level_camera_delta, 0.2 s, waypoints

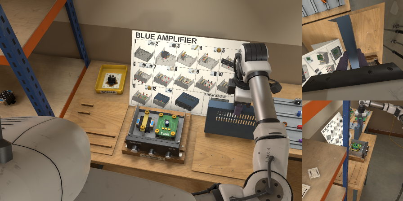R 243 776 598, 0 100 1, -21 1 -98, 28. Base. Camera 961, -3 77 63, 100 4 0

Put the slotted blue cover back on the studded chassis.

R499459500500500500489 B500500500
